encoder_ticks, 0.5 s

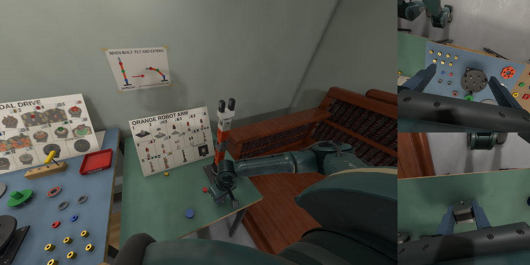R joints 50 55 -88 113 55 -71 55, 337 -230 18, 0 0 -100, -15 99 0, 35. L joints 32 116 -17 127 118 -90 26, 274 393 379, 0 0 -100, 0 100 0, 110. Torso joints 382. Base. Head -22 38. Camera 109 -32 622, 73 -29 -62, -37 -93 0
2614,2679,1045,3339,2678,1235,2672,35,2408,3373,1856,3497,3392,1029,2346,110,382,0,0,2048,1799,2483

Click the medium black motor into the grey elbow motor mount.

2632,2852,1161,3367,3018,1374,2425,0,2408,3373,1855,3496,3392,1029,2346,110,382,0,0,2048,1799,2483
